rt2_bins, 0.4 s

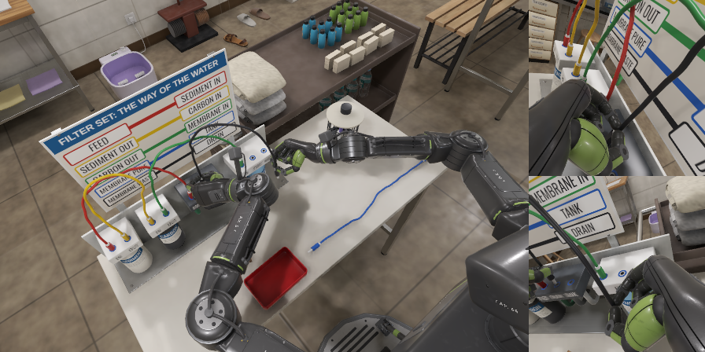R 602 -3 200, 15 84 -52, 99 -17 1, 0, tips 17 35 108, 19 50 109, 7 45 62, -10 43 55, -22 42 51. L 699 178 218, 86 -13 -49, -13 -99 2, 0, tips 17 -35 107, 19 -50 108, 7 -45 62, -11 -44 56, -22 -42 51. Base. Camera 151 310 947, 49 -30 -82, -61 -79 -7

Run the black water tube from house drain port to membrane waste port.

0 128 128 128 128 128 128 254 128 128 128 128 128 128 128 128 128 128 128 128 128 128 128 128 128 122 128 128 128 254 128 128 128 128 128 128 128 128 128 128 128 128 128 128 128 128 128 128
